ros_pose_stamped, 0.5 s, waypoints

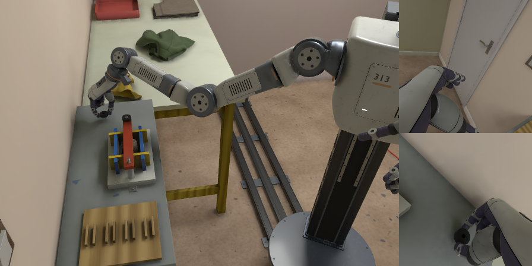R 174 -884 32, 0 0 -100, 69 -73 0, 11, tips 15 29 124, 16 66 126, 6 44 64, -9 41 57, -21 40 52. L 434 -48 358, 36 -75 -56, -91 -42 -3, 96, tips 15 12 123, 21 -106 124, 4 -106 125, -13 -107 122, -28 -104 102. Base. Camera 1000 -169 811, -71 -29 -64, -39 92 1
right_pose: {position: {x: 0.1745, y: -0.8843, z: 0.0320}, orientation: {x: -0.929, y: -0.369, z: 0.002, w: 0.001}}
right_gripper: {position: 0.0113}
right_thumb: {thumb_x: 0.0154, thumb_y: 0.0289, thumb_z: 0.1242}
right_index: {index_x: 0.0157, index_y: 0.0664, index_z: 0.1256}
right_middle: {middle_x: 0.0063, middle_y: 0.0440, middle_z: 0.0643}
right_ring: {ring_x: -0.0095, ring_y: 0.0405, ring_z: 0.0573}
right_little: {little_x: -0.0213, little_y: 0.0402, little_z: 0.0519}
left_pose: {position: {x: 0.4336, y: -0.0481, z: 0.3578}, orientation: {x: 0.740, y: -0.483, z: 0.399, w: 0.243}}
left_gripper: {position: 0.0960}
left_thumb: {thumb_x: 0.0150, thumb_y: 0.0120, thumb_z: 0.1231}
left_index: {index_x: 0.0211, index_y: -0.1056, index_z: 0.1242}
left_middle: {middle_x: 0.0040, middle_y: -0.1062, middle_z: 0.1253}
left_ring: {ring_x: -0.0126, ring_y: -0.1069, ring_z: 0.1215}
left_little: {little_x: -0.0282, little_y: -0.1044, little_z: 0.1022}
base: {forward: 0.0000, left: 0.0000, turn_left: 0.000}

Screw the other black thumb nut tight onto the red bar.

right_pose: {position: {x: 0.2419, y: -0.8106, z: 0.0944}, orientation: {x: -0.862, y: -0.507, z: 0.000, w: -0.001}}
right_gripper: {position: 0.0000}
right_thumb: {thumb_x: 0.0165, thumb_y: 0.0439, thumb_z: 0.1200}
right_index: {index_x: 0.0179, index_y: 0.0496, index_z: 0.1205}
right_middle: {middle_x: 0.0063, middle_y: 0.0450, middle_z: 0.0627}
right_ring: {ring_x: -0.0101, ring_y: 0.0430, ring_z: 0.0558}
right_little: {little_x: -0.0214, little_y: 0.0415, little_z: 0.0508}
left_pose: {position: {x: 0.4336, y: -0.0476, z: 0.3578}, orientation: {x: 0.740, y: -0.483, z: 0.399, w: 0.244}}
